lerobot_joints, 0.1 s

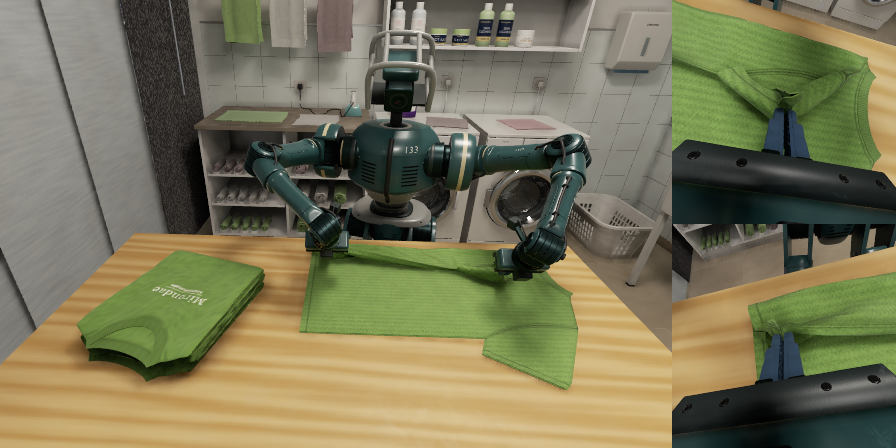R joints 101 22 -114 83 -46 105 -137, 372 -132 45, -69 -15 -71, -21 98 0, 2. L joints -58 133 34 85 138 -100 29, 371 340 57, -66 -13 -74, -20 98 0, 4. Torso joints 259. Base. Camera 1283 101 621, -86 -20 -46, -23 97 2
{"right_j1.pos": 101.0, "right_j2.pos": 22.1, "right_j3.pos": -114.4, "right_j4.pos": 82.6, "right_j5.pos": -45.9, "right_j6.pos": 104.8, "right_j7.pos": -136.9, "right_grip.pos": 2, "left_j1.pos": -57.8, "left_j2.pos": 133.4, "left_j3.pos": 34.0, "left_j4.pos": 84.6, "left_j5.pos": 138.5, "left_j6.pos": -100.0, "left_j7.pos": 29.2, "left_grip.pos": 3, "t1.pos": 258.9, "forward.pos": 0.0, "left.pos": 0.0, "turn_left.pos": 0.0}

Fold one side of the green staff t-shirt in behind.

{"right_j1.pos": 101.0, "right_j2.pos": 22.3, "right_j3.pos": -114.5, "right_j4.pos": 83.0, "right_j5.pos": -46.0, "right_j6.pos": 104.6, "right_j7.pos": -136.8, "right_grip.pos": 0, "left_j1.pos": -58.2, "left_j2.pos": 133.5, "left_j3.pos": 34.1, "left_j4.pos": 84.4, "left_j5.pos": 138.8, "left_j6.pos": -100.3, "left_j7.pos": 29.0, "left_grip.pos": 0, "t1.pos": 258.9, "forward.pos": -0.1, "left.pos": 0.0, "turn_left.pos": 0.0}
